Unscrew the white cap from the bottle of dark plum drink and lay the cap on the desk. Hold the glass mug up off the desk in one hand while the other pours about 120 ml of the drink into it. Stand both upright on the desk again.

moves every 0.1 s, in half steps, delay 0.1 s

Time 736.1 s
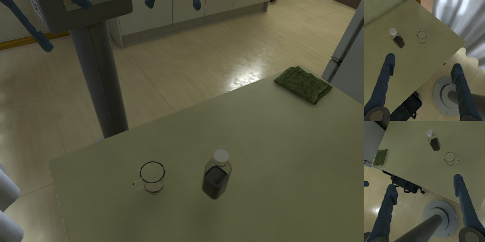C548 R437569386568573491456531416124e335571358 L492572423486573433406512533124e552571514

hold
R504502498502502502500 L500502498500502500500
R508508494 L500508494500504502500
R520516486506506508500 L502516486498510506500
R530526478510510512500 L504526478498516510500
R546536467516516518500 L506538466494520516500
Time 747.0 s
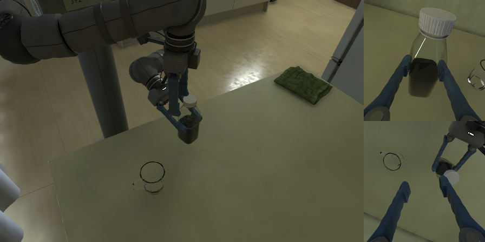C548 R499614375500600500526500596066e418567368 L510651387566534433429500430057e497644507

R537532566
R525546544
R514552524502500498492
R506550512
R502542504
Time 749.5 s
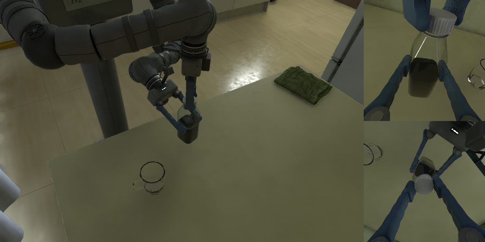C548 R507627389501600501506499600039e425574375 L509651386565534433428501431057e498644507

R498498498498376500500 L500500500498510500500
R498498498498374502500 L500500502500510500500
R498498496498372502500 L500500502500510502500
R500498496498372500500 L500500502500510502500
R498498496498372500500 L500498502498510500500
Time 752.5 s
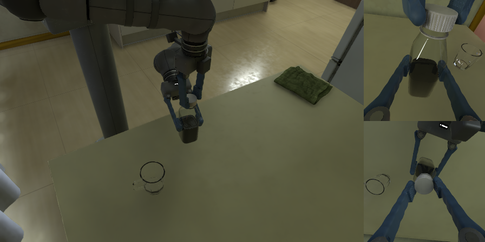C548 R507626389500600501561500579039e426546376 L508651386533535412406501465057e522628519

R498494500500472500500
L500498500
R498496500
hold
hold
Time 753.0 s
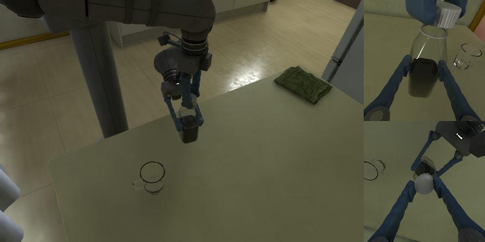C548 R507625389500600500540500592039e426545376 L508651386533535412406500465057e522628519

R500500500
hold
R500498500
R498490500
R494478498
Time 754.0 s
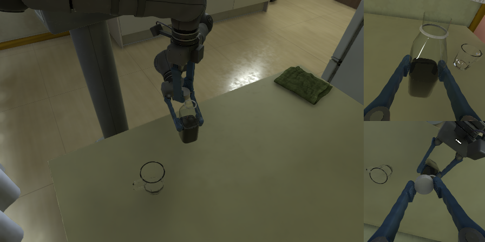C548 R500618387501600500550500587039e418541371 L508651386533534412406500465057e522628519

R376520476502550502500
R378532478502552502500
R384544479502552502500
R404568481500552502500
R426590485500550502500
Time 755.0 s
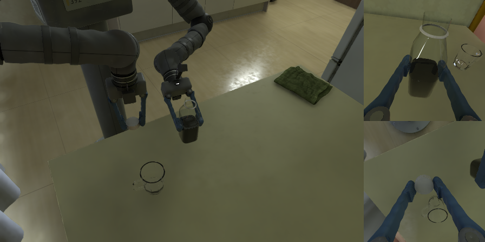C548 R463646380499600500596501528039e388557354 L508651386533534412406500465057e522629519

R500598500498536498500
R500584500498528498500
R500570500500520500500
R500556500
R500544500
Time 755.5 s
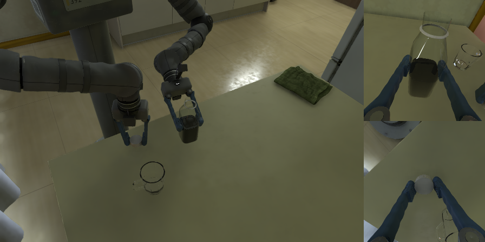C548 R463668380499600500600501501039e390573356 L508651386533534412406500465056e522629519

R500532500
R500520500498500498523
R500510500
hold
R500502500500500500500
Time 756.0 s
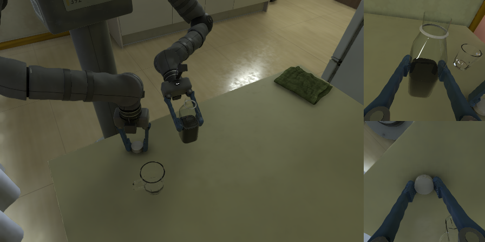C548 R463674380500600500600500500039e390576356 L508651386533534412406500465057e522629519

hold
hold
hold
hold
R500488500
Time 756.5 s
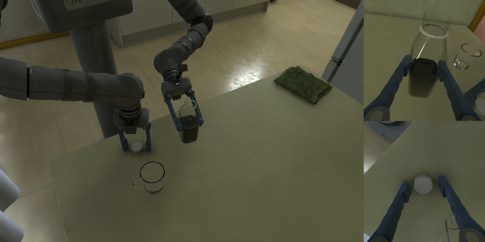C548 R463674380500600500600500500062e390576356 L508651386533534412406500465057e522628519

R500474500502502498500
R500450500506512492500
R502426502512524486540
R504402500520536480540
R506390494526544476540
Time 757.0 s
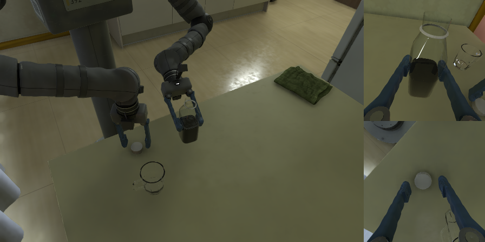C548 R463664380506600504599495491062e382572354 L508651386533534412406500465057e522628519

R510388476530548476540
R515396454532548476537
R523418428536546478500
R529444408538546480500
R533470392540546479500
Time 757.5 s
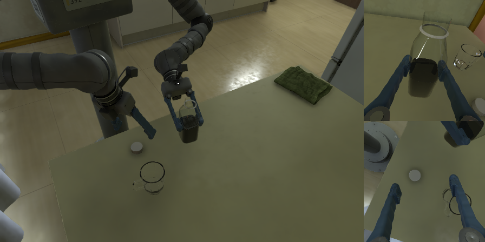C548 R466644374526595519589484458108e367570352 L508651386533534412406500465056e522628519

R533488388540544481500
R531500390540540483500
R529508400538536486500
R525516418532530488500
R519522438526524492500
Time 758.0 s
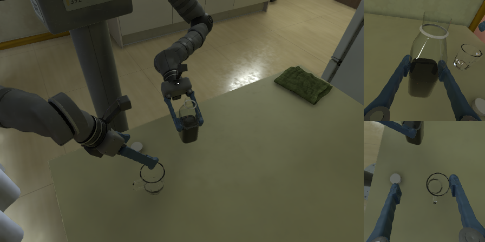C548 R474641348547581536567493426108e365579354 L508651386533534412406500465056e522629519

R512524462518518494500
R506522482512512496500
R502516494
hold
hold
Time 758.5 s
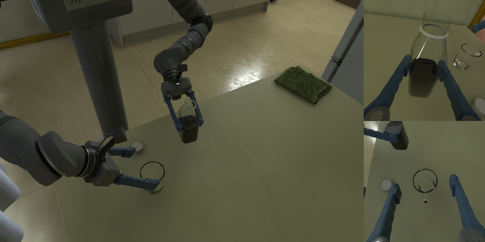C548 R475645342554574540559500419108e367584355 L508651386533534412406500465056e522629519

hold
R502506502
R504514504500502500500
R510530508500504500500
R514544510500506500500
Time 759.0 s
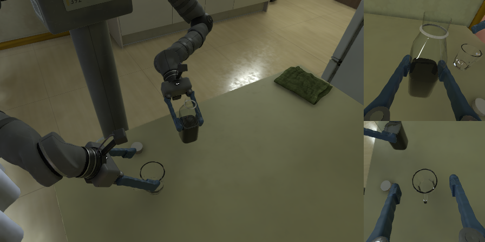C548 R476646342554574539558500419108e368585355 L508651386533534412406500465056e522628519

R516554514500508500500
R518556514500508500500
R516558514500508500500
R516556514500506500488
R514550512
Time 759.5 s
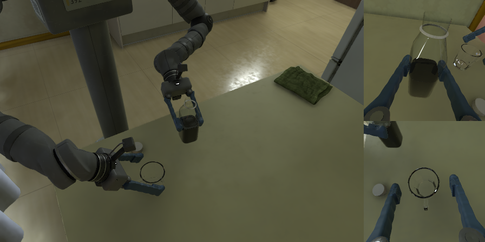C548 R480658345556574536554500416108e370592357 L508651386533534412406500465056e522629519

R512540510
R508528506
R506518506
hold
hold
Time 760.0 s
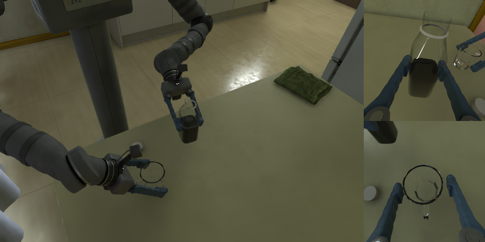C548 R482665347557574536553500415096e373595359 L508651386533534412406500465056e522629519

hold
R500500500500500500468
hold
hold
hold
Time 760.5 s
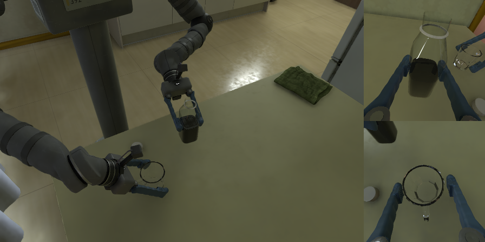C548 R482666347557574536553500415096e373595359 L508651386533534412406500465056e522629519

hold
hold
hold
hold
R500498500500500500492 L500498504
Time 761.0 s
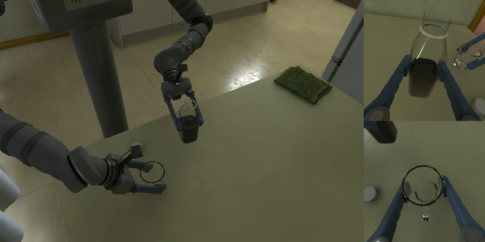C548 R482666347557574536553500415067e373595359 L508651386533534412406500465056e522629519

R500492500 L500500508500502498500
R500484500498502502500 L500502508502502496500
R498474500498502506500 L502504504504504490500
R498468502498504512500 L504502494506508484500
R498462504500506516500 L510502486508510478500
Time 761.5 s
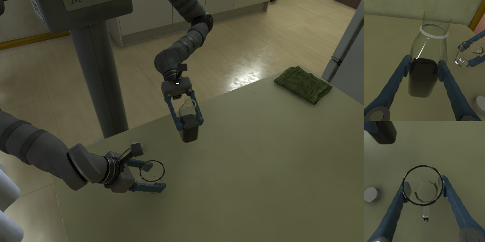C548 R482663347555576535552501415066e372592358 L509651387533534412406504466056e523627519

R498460508500508520500 L512498480510512472500
R498462510498510520500 L514496474512514468500
R498464514498508520500 L514494470514516466500
R496468520498508522500 L514492464514516466500
R496472526500508522500 L513490460514516464500
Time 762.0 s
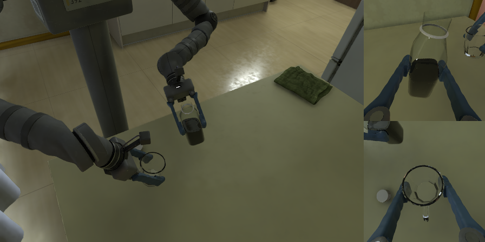C548 R481655349546583531546507412066e374584355 L511651381532534411407528477056e528622513

R498474530500508522500 L513486458514516462500
R496478532498508520500 L511486458516518462500
R496482534498508520500 L509486456516518462500
R494488538498508522500 L505488456514518462500
R496490538498508520500 L503488458514518462500
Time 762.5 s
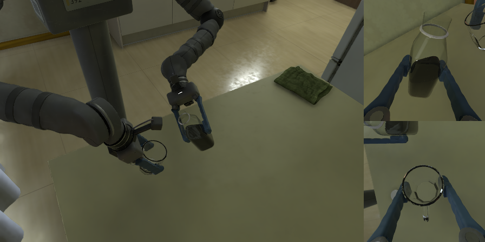C548 R481651355535589528539513409066e377578354 L514649373530534411415553491057e532617505

R496494536498508520500 L500488462514516462500
R498492530500508516500 L500486466513516460500
R498496524500506514500 L496486468513516460500
R498496520500504510500 L496484474513516460500
R498498514500502508500 L494486482514516464500
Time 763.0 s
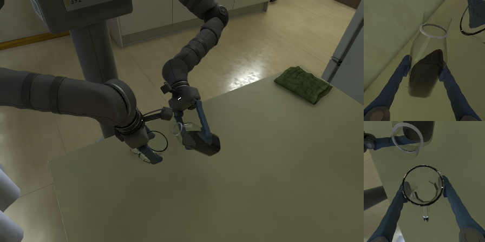C548 R480649362524594525532517407066e383574354 L514646364530534411435576507057e534610495

R498498510500502506500 L494486488512514466500
L494488492510512470500
L496490494508510476500
L498494498506506484500
L500494498504504490500
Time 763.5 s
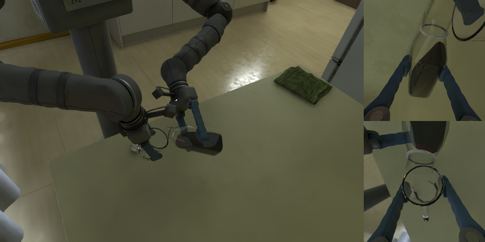C548 R480649364521595525530518406066e385573355 L512644361529534411458589520057e536603489

L498496500502502494500
hold
hold
hold
hold
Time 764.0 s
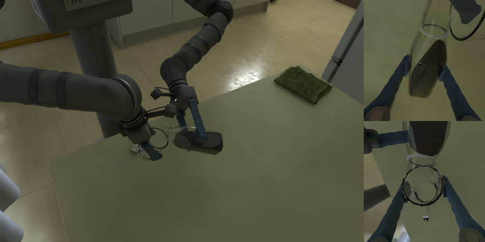C548 R480649364521595525530518406066e385573354 L512643361529534411462590522057e536603489

hold
hold
hold
hold
L500496498504504492500
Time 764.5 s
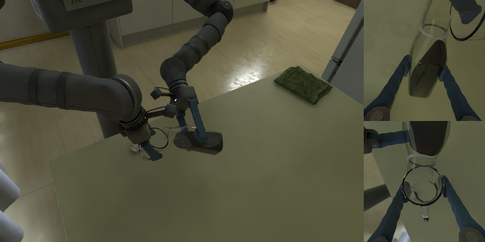C548 R480649364521595525530518406066e385573355 L512643361529534411462590522057e536603489

L500492496506506484500
L498486494510510474500
L496482494510512468500e512456474
L498480492510512468500e514442468
L498482492510510472500e514438466
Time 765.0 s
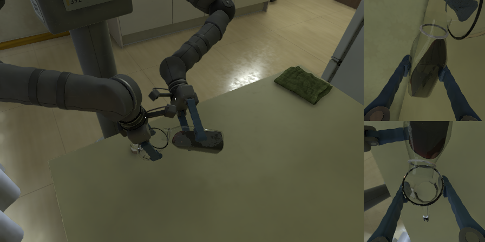C548 R480649364521595525530518406066e385573354 L512641360529534411478593528057e538596485

L498486494508508480500e510446472
L498488496506506486500e506458478
L500492498504504490500e504472486
L500494498504502492500
L500494498502502494500
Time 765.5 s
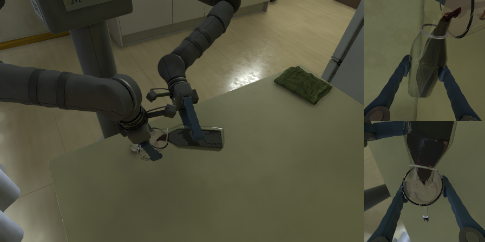C548 R480649364521595525530518406066e385573355 L512638359529534411492594533057e540588480

L500496500502502496500
L500496500502502496500
Le502482492
L498496498502502496500
Le500476486
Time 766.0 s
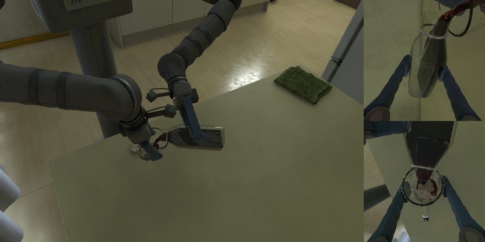C548 R480649364521595525530518406066e385573355 L512638359529534411496594535057e540586479

hold
L500496500500500496500
L500496500
L500496500502502496500
hold
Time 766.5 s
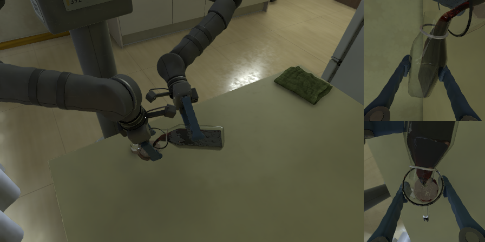C548 R480649364521595525530518406066e385573355 L511637358529534411498594535057e540583477

L500498500
hold
hold
hold
hold
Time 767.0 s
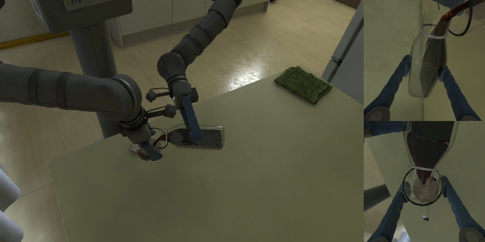C548 R480649364521595525530518406066e385573354 L511637358529535411500593536057e540582477

hold
hold
hold
hold
hold
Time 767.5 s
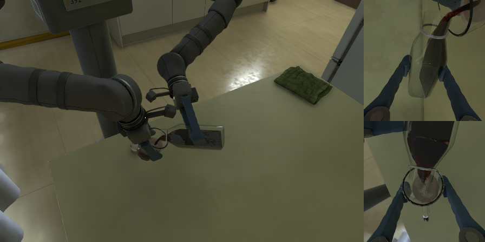C548 R480649364521595525530518406066e385573354 L511637358529535411499593536057e540582477

hold
hold
hold
hold
hold
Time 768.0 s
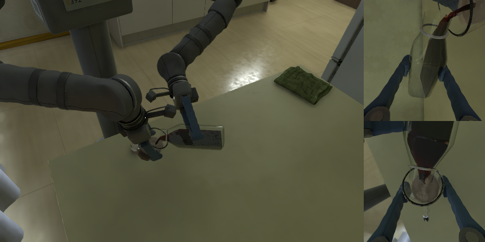C548 R480649364521595525530518406066e385573354 L511637358529535411499593536057e540582477

hold
hold
hold
hold
hold
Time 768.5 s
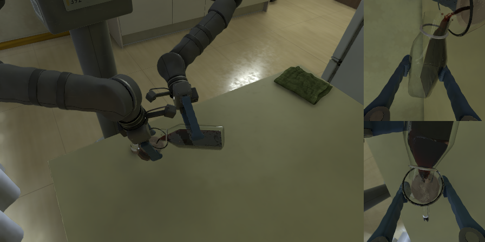C548 R480649364521595525530518406066e385573354 L511637358529535411499593536057e540582477

hold
hold
hold
hold
hold
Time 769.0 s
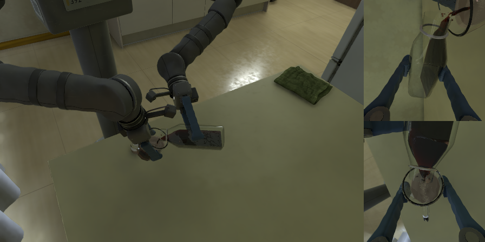C548 R480649364521595525530518406066e385573354 L511637358529535411499593536057e540582477

hold
L500498500500500498500
hold
hold
L498498498500502498500
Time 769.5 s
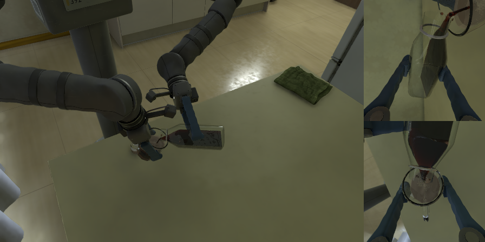C548 R480649364521595525530518406066e385573355 L511637358529534411500593536057e540582477

hold
L500496500500502496500
L500496500
L500496500502500496500e500486492
Le498480488
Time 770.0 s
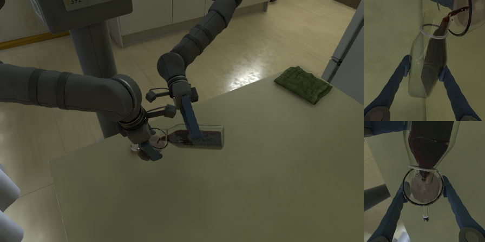C548 R480649364521595525530518406066e385573355 L511636358529534410502593536057e540582477

hold
Le500480490
L500504502498498508500
L502510504494494516500
L502518508492490524500
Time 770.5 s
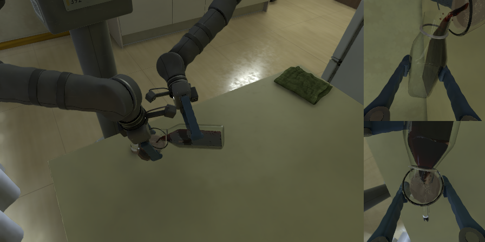C548 R480649364521595525530518406066e385573355 L511636358529534411501593536057e540579475

L504520510490490528500
L502518510490488530500
L502518510488488530500
L502518508490488530500
L502516508490490528500
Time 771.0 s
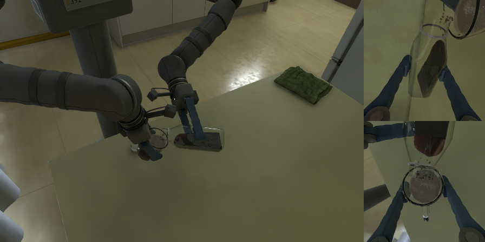C548 R480649364521595525530518406066e385573354 L512640360529535411480593530056e540585479

L502512506492490524500
L502508504492492518500
L502504502
L502502502498498504500
hold
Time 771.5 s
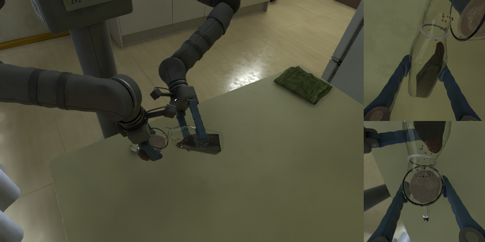C548 R480649364521595525530518406066e385573354 L512643361529534411462590522056e539590482

hold
hold
hold
hold
hold
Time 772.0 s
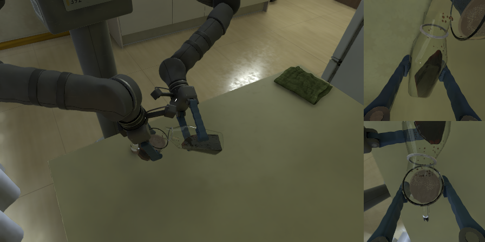C548 R480649364521595525530518406066e385573355 L512643361529534411462590522056e540590482

hold
hold
hold
hold
hold
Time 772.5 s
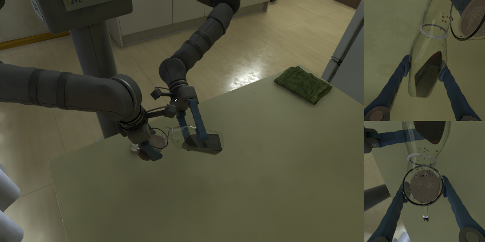C548 R480649364521595525530518406066e385573355 L512643361529534411462590522056e540590482

hold
L500500500498500504500
L500502502498498508500
R500498498500500498500 L502506504494494516500
R500500494 L504510504492490524500
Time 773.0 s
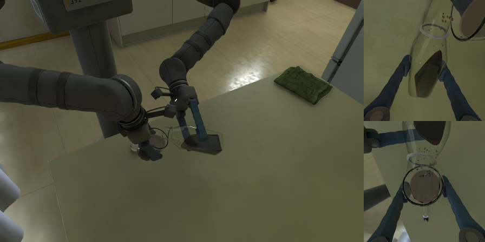C548 R480649364521595525530518406066e384573354 L512643361529535411459589521056e540591483

R500500488500498494500 L508512504488488530500
R502500482500496490500 L512512500488486536500
R502502474500494486500 L516512496486484538500
R502502466502492482500 L520512490486482538500
R502504464502492482500 L524514484486482538500
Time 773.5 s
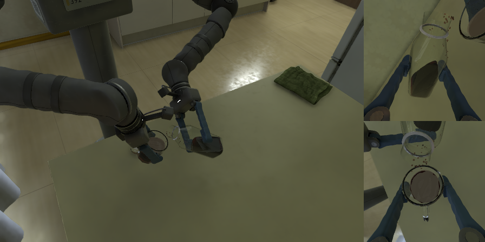C548 R480649361525593525533516407066e382574354 L514646361529535411439578510056e539596486

R504506464502492480500 L526512478486484538500
R502510466500492480500 L528512474486484538500
R504510464500492480500 L528510472486484538500
R502516468502492480500 L526510468486482538500
R504518470502492480500 L524510466486482538500
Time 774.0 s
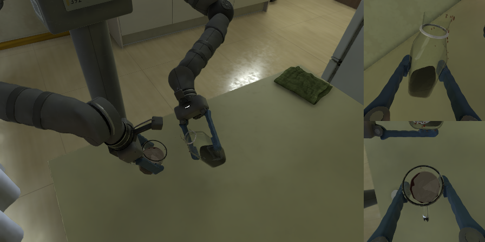C548 R481651354537588529541512410066e377579354 L520649356530534411418557494056e536602486

R502524474502492480500 L522512466486482538500
R502526478500492480500 L520510464486484538500
R502530482500494480500 L518510466486484536500
R502532486500492482500 L516508466486484534500
R502530490502492482500 L514512468486484534500
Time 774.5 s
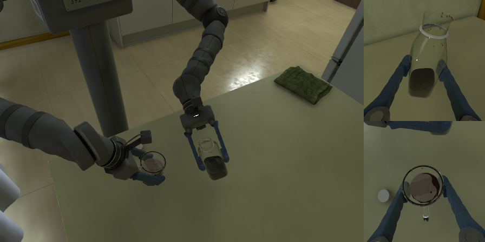C548 R482657348548582532548506412066e374586356 L525651348531535412407529478056e531608482

R502528494502492482500 L512514470488486532500
R500528496500494486500 L508518476490488528500
R500524498500496490500 L504520482492490522500
R500518500500498494500 L504522486494492514500
R500514500 L502524488496494510500
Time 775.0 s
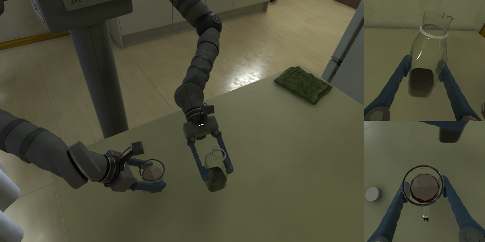C548 R482664347556575536553501415066e372594358 L527655342532535412406504467056e524613478

R500510500 L502516490
L500510490
L500504494
hold
hold
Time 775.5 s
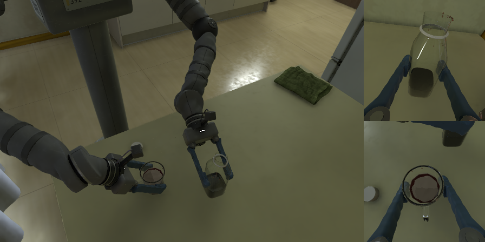C548 R482666347557574536553500415066e373595359 L527658340533535412406500465056e522615476

hold
R500502500500500500536 L502500500500500500540
L502500500500500500540
L502500500500500500540
L500502500500500500533
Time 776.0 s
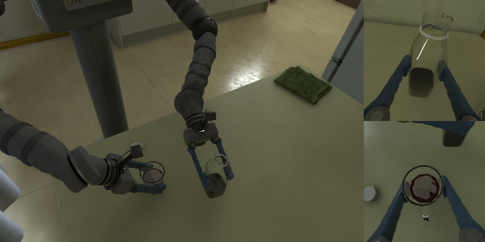C548 R482666347557574536553500415066e373595359 L528658340533534412406500465077e522615476

hold
hold
hold
hold
R498498500 L500500502
